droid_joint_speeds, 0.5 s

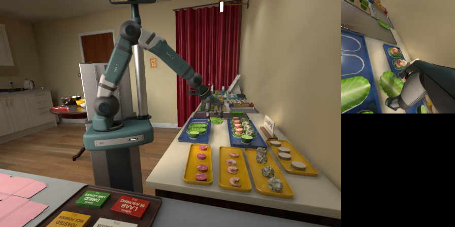R joints -85 18 115 10 -10, 97 536 71, 10 0 -99, -5 100 0, 34, tips 15 13 124, 15 81 126, 6 44 70. Torso joints 519. Base. Camera 877 110 314, -95 22 -23, 24 97 -4

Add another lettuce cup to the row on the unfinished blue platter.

[0.00, 0.00, 0.00, 0.00, 0.00, 0.80, 0.000, 0.000, 0.000, 0.000, 0.000, 0.000, 0.000, 0.000, 0.000, 0.000, 0.073, 0.009, 0.515]
